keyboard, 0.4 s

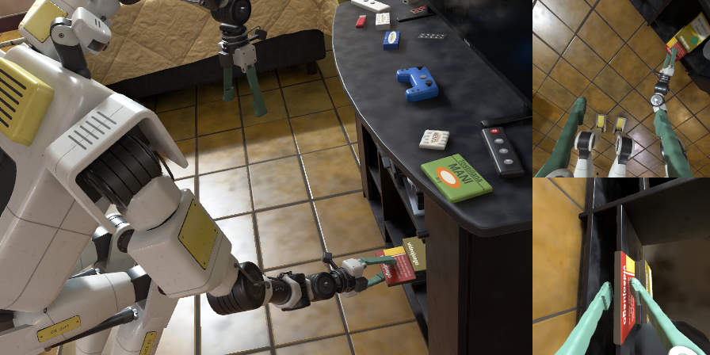R 132 1236 1235, 80 34 50, 29 -94 18, 31. L -185 713 1360, -7 100 -5, 64 0 -77, 124. Camera 1254, -10 57 81, 98 18 0

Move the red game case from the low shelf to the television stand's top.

R> r1 x31
